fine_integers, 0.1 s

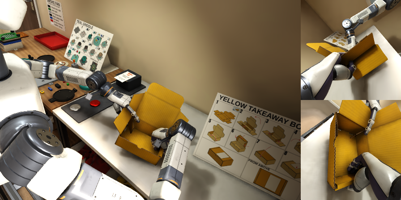R 522 -115 825, 0 2 -100, 0 100 2, 32, tips 4 9 123, 21 56 124, 4 58 124, -13 61 121, -22 62 109. L 467 55 903, 16 -29 -94, -51 79 -34, 0, tips 33 -67 99, 28 -110 122, 6 -39 60, -10 -38 59, -22 -38 54. Base. Camera 72 -609 1575, 50 64 -59, 81 -58 6
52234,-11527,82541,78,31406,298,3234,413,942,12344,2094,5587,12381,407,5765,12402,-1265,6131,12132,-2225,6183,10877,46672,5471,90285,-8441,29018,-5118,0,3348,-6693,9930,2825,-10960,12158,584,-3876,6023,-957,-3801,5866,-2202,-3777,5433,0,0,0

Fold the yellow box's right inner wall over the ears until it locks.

52417,-11607,82441,78,31406,298,2222,1557,4364,12093,2078,5530,12299,409,5776,12401,-1245,6072,12061,-2703,6057,10945,46931,5572,90185,-8318,29068,-5125,0,3448,-8293,8930,2925,-10960,12158,561,-3943,6334,-958,-3809,5868,-2187,-3784,5427,5,-22,-1
